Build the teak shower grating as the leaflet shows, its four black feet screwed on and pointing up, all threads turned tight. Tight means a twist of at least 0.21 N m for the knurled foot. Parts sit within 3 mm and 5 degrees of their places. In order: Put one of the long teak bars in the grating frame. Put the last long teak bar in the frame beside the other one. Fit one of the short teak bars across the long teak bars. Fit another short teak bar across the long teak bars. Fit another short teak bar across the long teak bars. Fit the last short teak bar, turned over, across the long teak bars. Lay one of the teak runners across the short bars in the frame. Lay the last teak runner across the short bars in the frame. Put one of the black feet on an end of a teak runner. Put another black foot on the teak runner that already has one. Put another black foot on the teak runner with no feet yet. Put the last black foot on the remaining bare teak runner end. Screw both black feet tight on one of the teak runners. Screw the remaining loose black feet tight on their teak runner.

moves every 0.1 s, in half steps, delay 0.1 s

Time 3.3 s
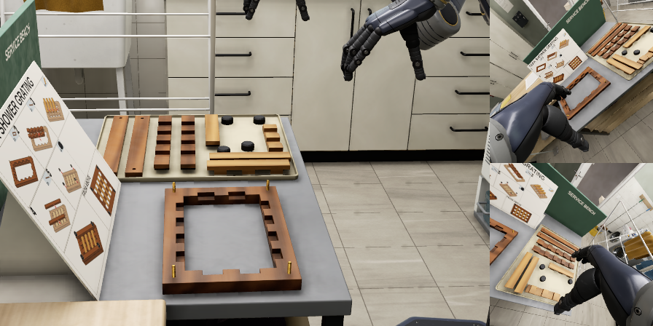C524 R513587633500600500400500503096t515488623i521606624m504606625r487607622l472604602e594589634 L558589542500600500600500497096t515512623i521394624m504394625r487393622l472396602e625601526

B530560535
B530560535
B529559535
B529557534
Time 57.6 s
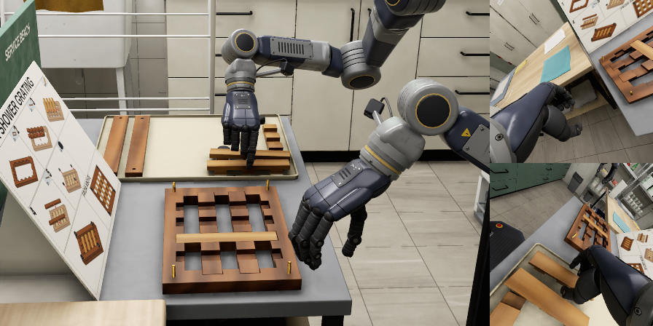C524 R503657616500600500509500400024t515520624i515574625m506543574r490540566l478539559e566621670 L533630475500600500597500524041t515481624i521425625m504425625r488425622l473422609e623620468

R503502497t500498500i500502500m500500501r500500501
R503508497l500500501
R502512499i500501500
R503512501
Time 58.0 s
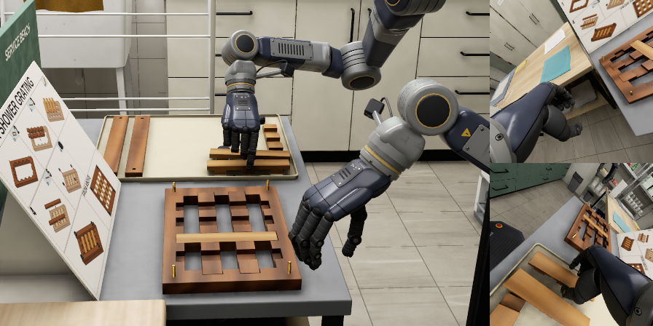C524 R503658615500600500509500400024t515519624i515574625m506543574r490540566l479539560e566622670 L533630475500600500597500524041t515481624i521425625m504425625r488425622l473422609e623620468

R503510501
R502506499
hold
hold
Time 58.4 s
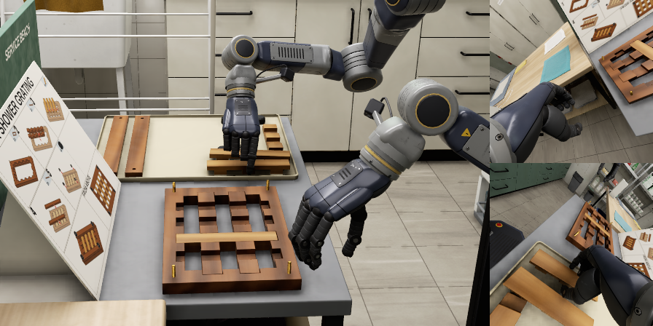C524 R503660615500600500509500400024t515519624i515574625m506543574r490540566l479539559e566623669 L533630475500600500597500524041t515481624i521425625m504425625r488425622l473422609e623620468

Rt500504500i500496500
hold
Rt500504500i500495500
Rt500503500i500495500
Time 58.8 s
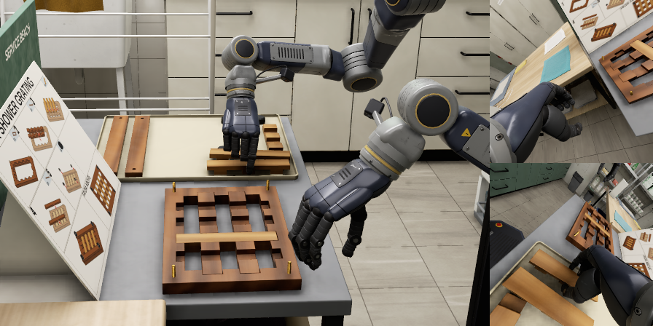C524 R503660615500600500509500400019t515523624i515571625m506543574r490540566l479539559e566623669 L533630475500600500597500524041t515481624i521425625m504425625r488425622l473422609e623620468

Rt500503500i500495500
Rt500503500i500498500
Ri500497499
Rt501507499i501492498m500500497r500500497l500500498
Rl501500497
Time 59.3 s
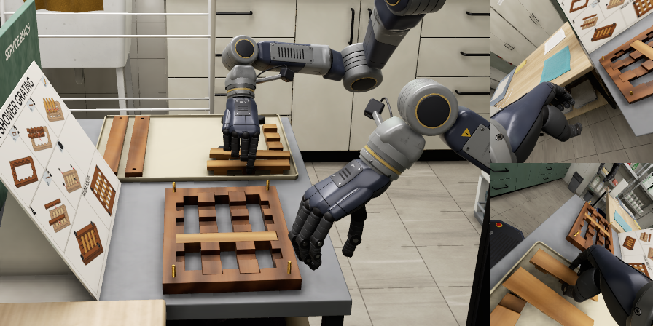C524 R503660615500600500509500400016t515524624i515568625m506543573r490540565l479539559e566623669 L533630475500600500597500524041t515481624i521425625m504425625r488425622l473422609e623620468

R503492501t501508498i501491498m500500497r500500497
R503484501t500509498m500500497r500500497l501501497
R501466502m500500497r500500497
R502452499m500500497r500500497l500500498
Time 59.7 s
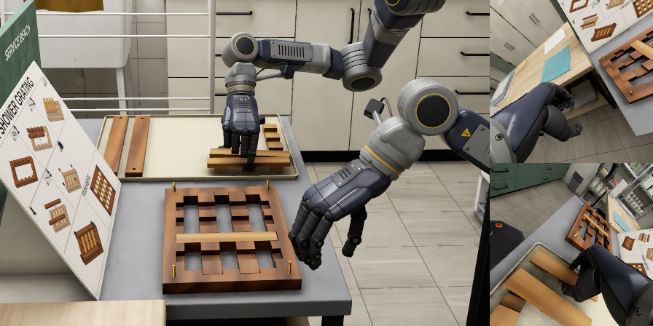C524 R503657615500600500509500400015t515525624i515567625m506543569r490540561l479540555e566622670 L533630475500600500597500524041t515481624i521425625m504425625r488425622l473422609e623620468

R502450499m500500497r500500497l500500498
R503456501
R503472501m500500497r500501497l500501498
hold
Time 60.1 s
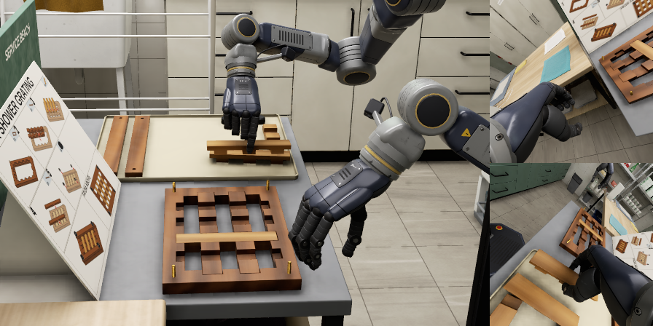C524 R503648615500600500509500400015t515525624i515567625m506543566r490540558l479540553e563619672 L533630475500600500597500524041t515481624i521425625m504425625r488425622l473422609e623620468

hold
Rm500501498r499501499l500501499
R502498499
R501498491
R498498479t501508498m500501500r500502499e487496499
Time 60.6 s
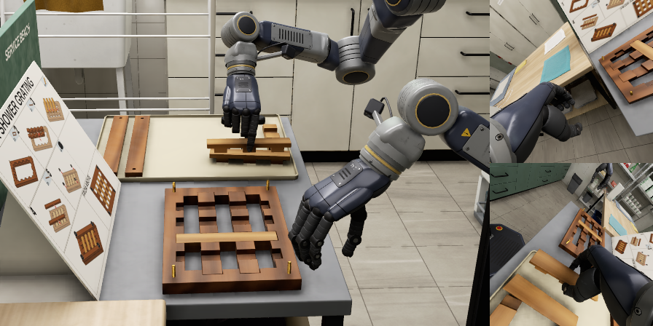C524 R503648614500600500509500400016t515525624i515567625m506544563r490542556l478542551e562619672 L533630475500600500597500524041t515481624i521425625m504425625r488425622l473422609e623620468

R495500458e476496495
R492500440
R490498420
R487498403
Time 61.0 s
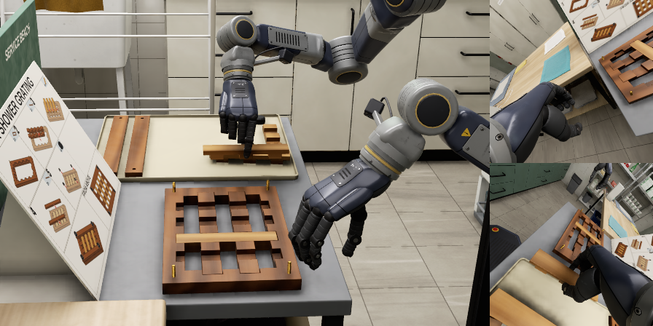C524 R501648602500600500509500400016t515525624i515567625m506545563r490543556l478542551e555619668 L533630475500600500597500524041t515481624i521425625m504425625r488425622l473422609e623620468

R487500393
R486500389e431488455
R486498389
R486498391
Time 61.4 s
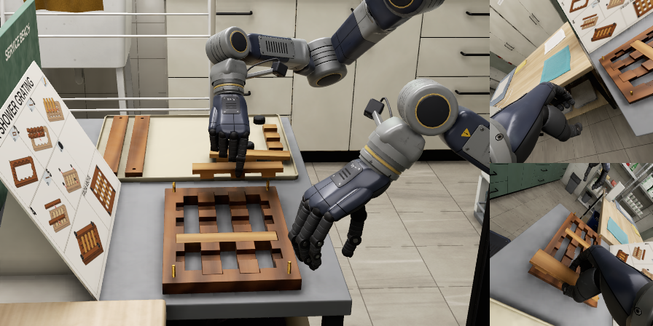C524 R497648577500600501509501400016t515525624i515567625m506545563r490543556l478542551e540617658 L533630475500600500597500524041t515481624i521425625m504425625r488425622l473422609e623620468

R488504399498498501500
R488508410
R491514428
R492520445e475492463
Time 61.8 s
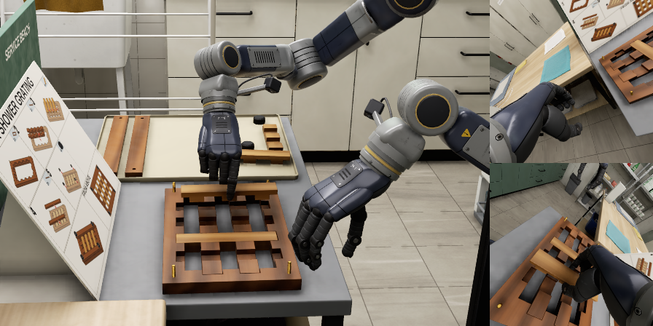C524 R495650557501600501510500401016t515525624i515567625m506545563r490543556l478542551e530615645 L533630475500600500597500524041t515481624i521425625m504425625r488425622l473422609e623620468

R496524465
R499522483
R500516494
R499510498
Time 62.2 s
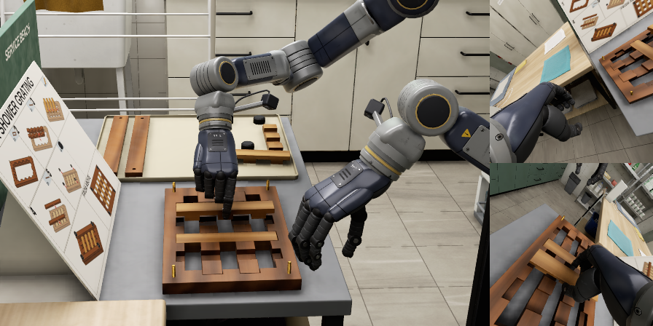C524 R494655551500600500510500401016t515525624i515567625m506545563r490543556l478542551e528615641 L533630475500600500597500524041t515481624i521425625m504425625r488425622l473422609e623620468

R503504501
R503500501
hold
hold
hold
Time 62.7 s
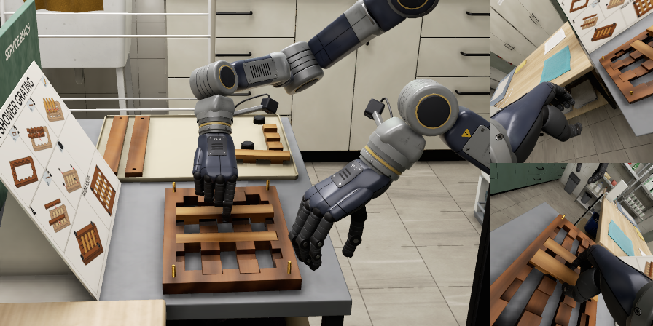C524 R494655551500600500510500401016t515525624i515567625m506545563r490543556l478542551e529615641 L533630475500600500597500524041t515481624i521425625m504425625r488425622l473422609e623620468

hold
R502498504
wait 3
R503500501
R503502501
R503508503
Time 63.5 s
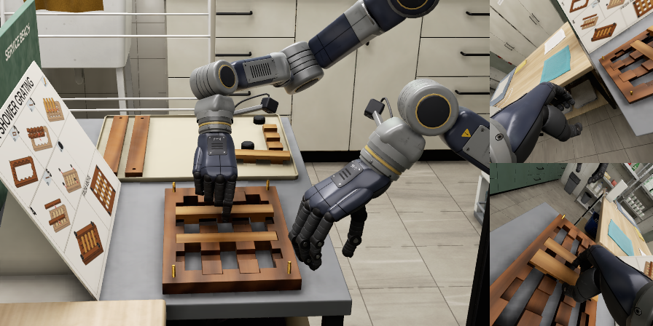C524 R494656551500600500510500401016t515525624i515567625m506545563r490543556l478542551e529615641 L533630475500600500597500524041t515481624i521425625m504425625r488425622l473422609e623620468

R503512503
R501510502
R501508502
R503508501
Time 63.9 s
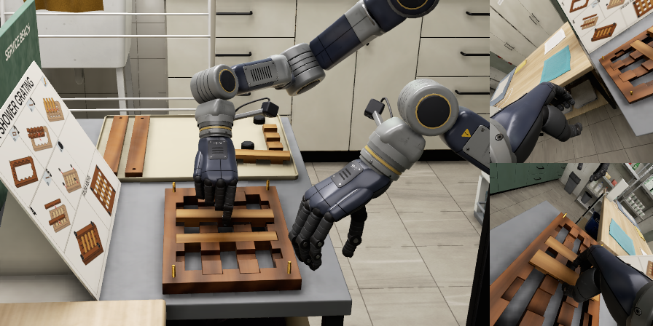C524 R494658551500600500510500401016t515525624i515567625m506545563r490543556l478542551e530616641 L533630475500600500597500524041t515481624i521425625m504425625r488425622l473422609e623620468

R503508501501500502500
R503508501
R503506501
hold
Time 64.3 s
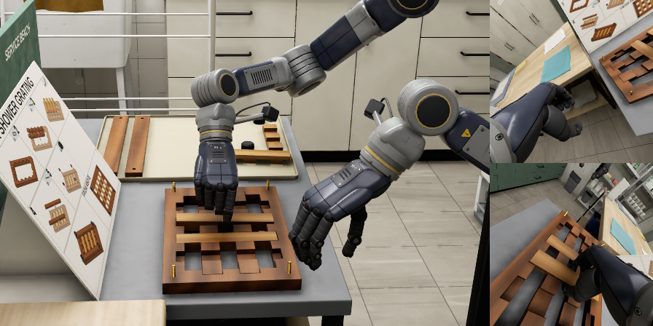C524 R494660551500600500510500401016t515525624i515567625m506545563r490543556l478542551e530617641 L533630475500600500597500524041t515481624i521425625m504425625r488425622l473422609e623620468

R501500502
hold
hold
R502502504
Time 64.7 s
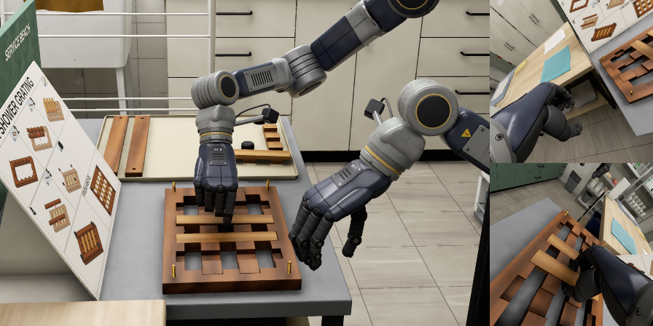C524 R494660551500600500510500401016t515525624i515567625m506545563r490543556l478542551e530617641 L533630475500600500597500524041t515481624i521425625m504425625r488425622l473422609e623620468

R502504504t501506499i501494499
R501504502t500502500i500498500
Rt500499500i500501500
Rt500498500i500502500
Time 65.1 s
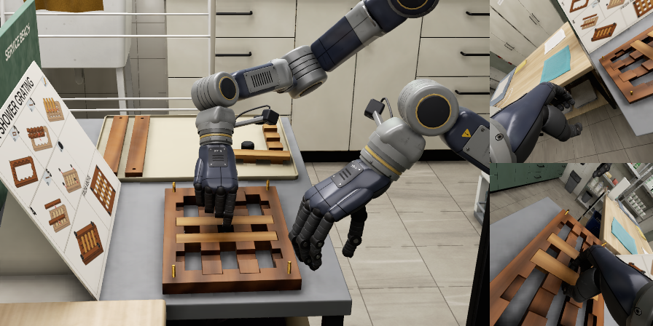C524 R494661551500600500510500401017t515524624i515568626m506545563r490543556l478542551e530617641 L533630475500600500597500524041t515481624i521425625m504425625r488425622l473422609e623620468

Rt500497500i500503500
Rt500496500i500503500
Rt500497500i500503500m500499502r500499502l500499501
Rm500499505r500498504l501498503
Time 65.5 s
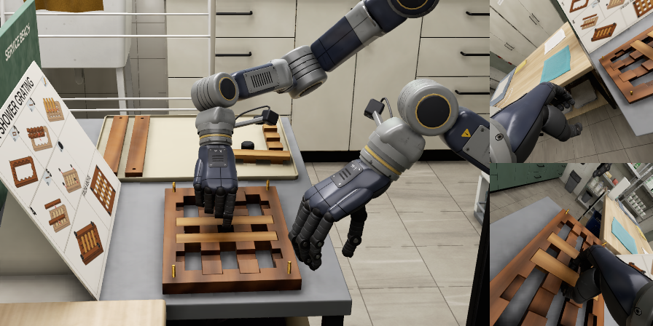C524 R494661551500600500510500401023t515520624i515572626m506545563r490543556l478542551e530617641 L533630475500600500597500524041t515481624i521425625m504425625r488425622l473422609e623620468

Ri500502500m500500506r500497505l501497504
Rm500500506r500499506l501499505
Rm500500505
R503490501m500499504r500500504l500500503
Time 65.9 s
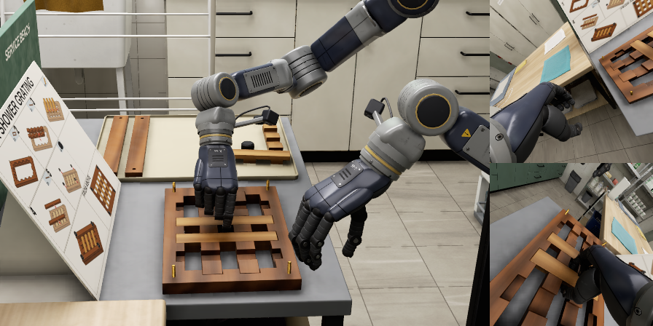C524 R494661551500600500510500401024t515520624i515574626m506544571r490541563l479539557e530617641 L533630475500600500597500524041t515481624i521425625m504425625r488425622l473422609e623620468

R503480503m500499503
R501466508r500500502l500500502
R503452516t500499501r500500501
R506446534
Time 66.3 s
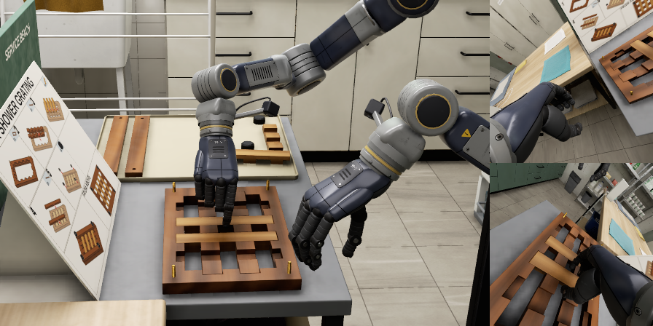C524 R494654553499600500510500401024t515519624i515574626m506543574r490540566l478539559e529616642 L533630475500600500597500524041t515481624i521425625m504425625r488425622l473422609e623620468

R508450555500502500500t500499500e509488542
R511466582499504498500e529498557
R515482602499504498500e549510564
R518494614500504500500e562516565
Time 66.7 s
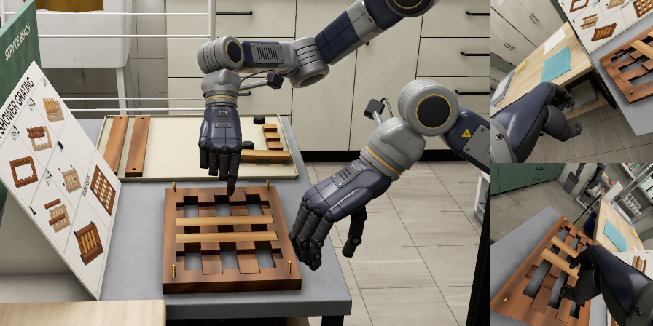C524 R496647569499600500508500400025t515519624i515574626m506543574r490540566l478539560e536616654 L533630475500600500597500524041t515481624i521425625m504425625r488425622l473422609e623620468

R518498619500506500500e570516562
R516500621501506497500e573514554
R516500621501504497500e572508548
R518500619502504499500e570504542
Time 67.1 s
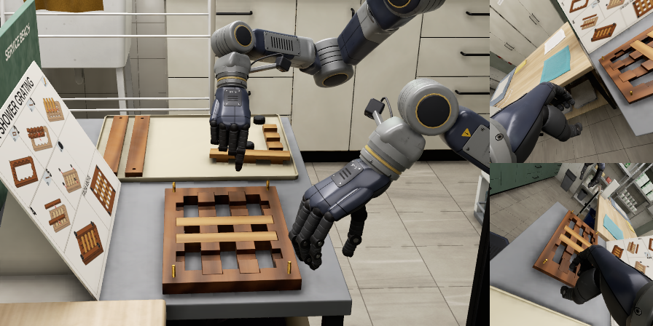C524 R499646595500600499503499400025t515519624i515574626m506543574r490540566l478539560e553619667 L533630475500600500597500524041t515481624i521425625m504425625r488425622l473422609e623620468

R516502619502506499500e568502537
R517502617e563498530
R514506611502504499500e556496524
R511514589502504499500e544498516
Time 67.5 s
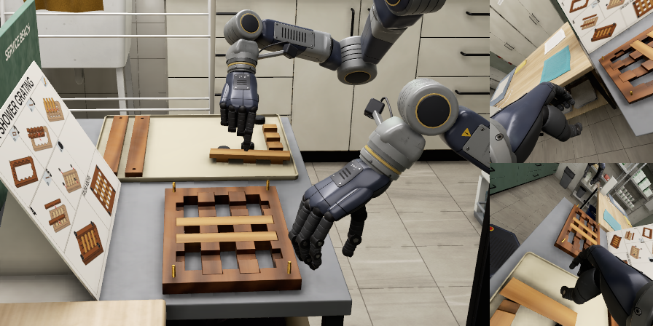C524 R503647621499600500500500400025t515519624i515574626m506543574r490540566l478539560e567619673 L533630475500600500597500524041t515481624i521425625m504425625r488425622l473422609e623620468

R509522561e529502507
R505524533499502498500e518504501
R504518514
R503510503
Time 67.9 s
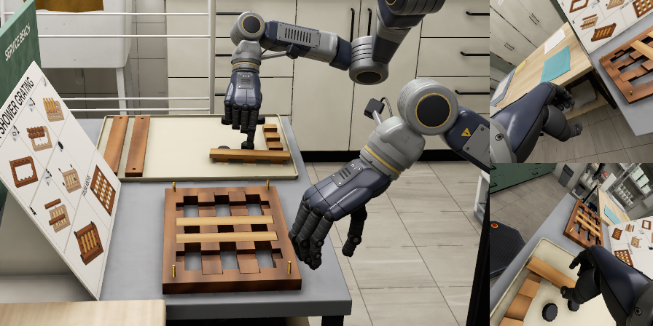C524 R504652630500600499498499400025t515519624i515574626m506543574r490540566l478539560e572620674 L533630475500600500597500524041t515481624i521425625m504425625r488425622l473422609e623620468

hold
hold
hold
R501504502
R500512500
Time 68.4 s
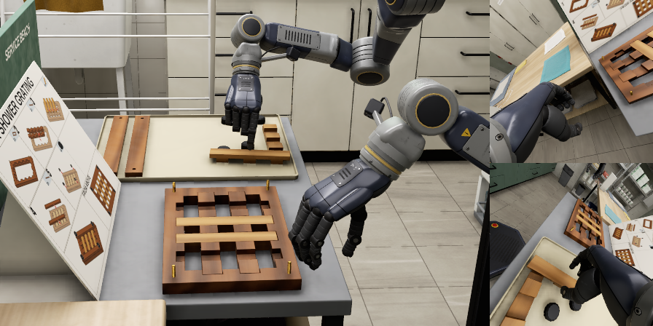C524 R504653630500600500498500400025t515519624i515574626m506543574r490540566l478539560e572620674 L533630475500600500597500524041t515481624i521425625m504425625r488425622l473422609e623620468

R502522499
R502528499
R502526499501498502500
R502522499
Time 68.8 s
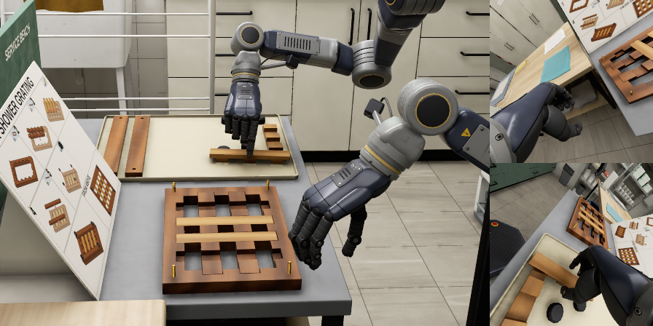C524 R504658629500600500498500400025t515519624i515574626m506543574r490540566l478539560e573622672 L533630475500600500597500524041t515481624i521425625m504425625r488425622l473422609e623620468

R503516501
R503508501
hold
R502500499
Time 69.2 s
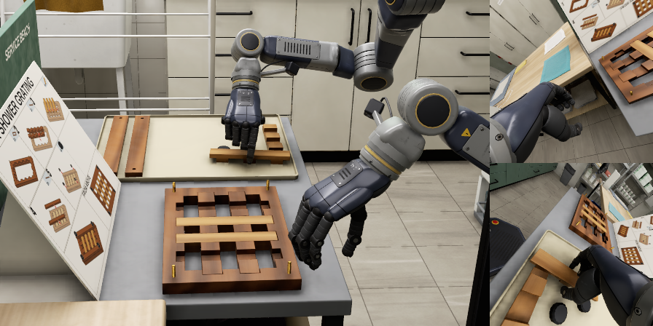C524 R504661630500600500499500400025t515519624i515574626m506543574r490540566l478539560e574623671 L533630475500600500597500524041t515481624i521425625m504425625r488425622l473422609e623620468

Rt501504500i500495500
Rt501505500
Rt500505500i500495500
Rt500504500i500494500
Rt500504500i500494500
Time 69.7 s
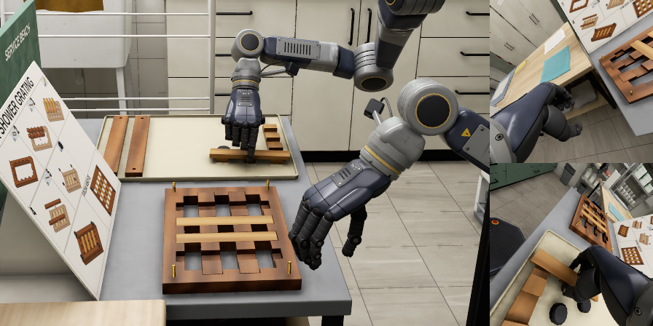C524 R504661629500600500499500400017t515524624i515569626m506543574r490540566l478539560e574623671 L533630475500600500597500524041t515481624i521425625m504425625r488425622l473422609e623620468

Rt499500500i500498500
Rt500505499i500495498m500500499r500500499l500500499
Rt501509498i501491497m500500497r500500497l501500497
hold
R503492501t500509498i501491498m500500497r500500497l501501497
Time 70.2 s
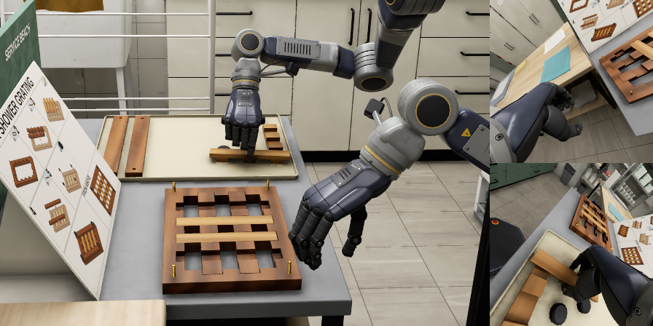C524 R504661629500600500499500400016t515524624i515567625m506543572r490540564l479539558e574623671 L533630475500600500597500524041t515481624i521425625m504425625r488425622l473422609e623620468

R503482501m500500497r500500497
R503466501m500500497l500500498
R502454499m500500497r500500497l500500498
R500450500
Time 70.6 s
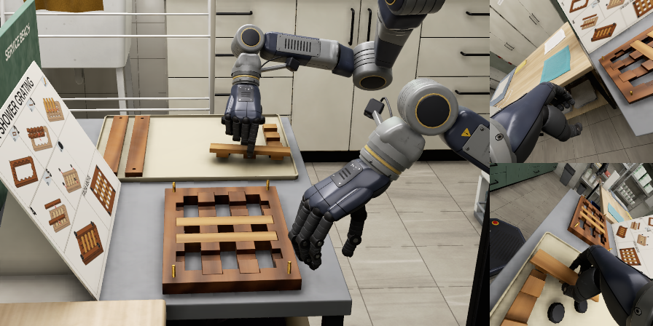C524 R504655629500600500499500400016t515525624i515567625m507543568r490540561l479540555e573621673 L533630475500600500597500524041t515481624i521425625m504425625r488425622l473422609e623620468

R502454499t501509498m500500497r500501497l500501498e485480517
R502472499
Rm500500497l500501498
Rm500501498r500501498
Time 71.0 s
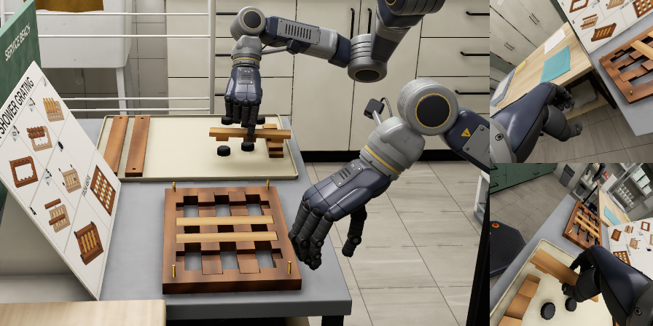C524 R504648629500600500499500400015t515525624i515567625m507543565r490541558l478541552e571618675 L533630475500600500597500524041t515481624i521425625m504425625r488425622l473422609e623620468

hold
hold
Rm500501499r499502499
hold
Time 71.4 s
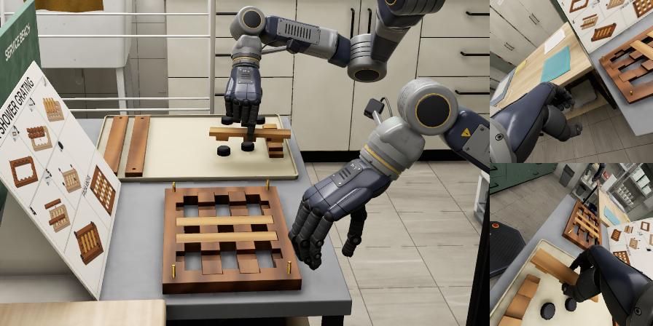C524 R504648629500600500499500400016t515525624i515567625m507545563r490543556l478541551e571619675 L533630475500600500597500524041t515481624i521425625m504425625r488425622l473422609e623620468

hold
hold
R501500491
R499500477
R495498457500498500500
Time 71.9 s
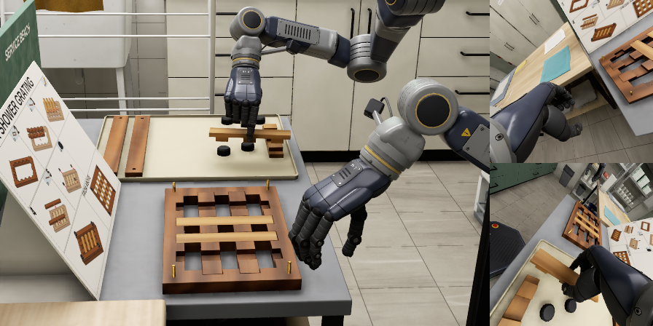C524 R504648627500600500499500400016t515525624i515567625m507545562r490543556l478541551e570619674 L533630475500600500597500524041t515481624i521425625m504425625r488425622l473422609e623620468

R491498439500496500500
R487498419500494500500
R484498405500494500500
R483498394501494502500e435494475
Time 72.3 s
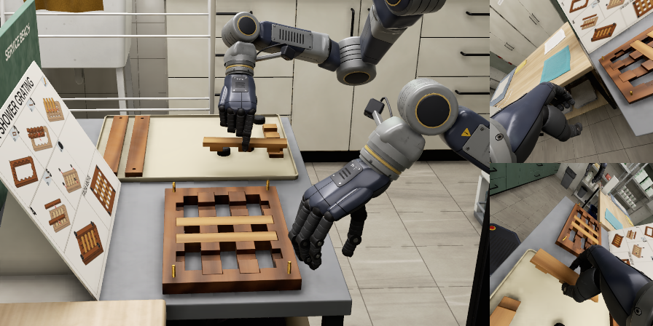C524 R500648610500600501503500400016t515525624i515567625m507545562r490543556l478541551e560619670 L533630475500600500597500524041t515481624i521425625m504425625r488425622l473422609e623620468

R482498390501494502500e428490469
R482498390498492501500e426490459
R483500392498492501500e428488452
R485504398499494503500e436488451
